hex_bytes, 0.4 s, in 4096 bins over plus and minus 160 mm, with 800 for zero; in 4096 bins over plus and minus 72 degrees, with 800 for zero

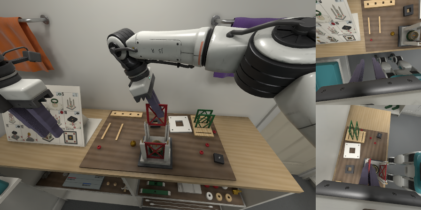R 9 304 310, 38 93 -3, -7 0 -100, 3. L -322 278 203, 0 100 0, 100 0 -2, 31. Base. Head 4 40. Camera 1375, 0 64 77, 100 0 0

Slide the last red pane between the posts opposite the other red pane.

6F9801A88800800800FFB800800800800800800C2C800800800800800
